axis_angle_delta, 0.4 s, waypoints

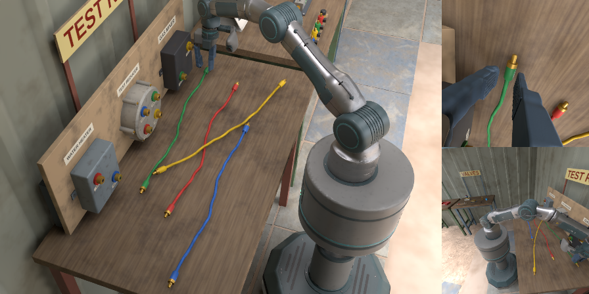R 653 -346 35, -1 14 -99, -100 -4 0, 29. Base. Camera 58 1132 1259, 24 -64 -73, -94 -34 0

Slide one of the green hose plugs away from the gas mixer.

position: 0.0 0.1 -2.0; rotation: -0.71 -0.45 -0.54 0.1
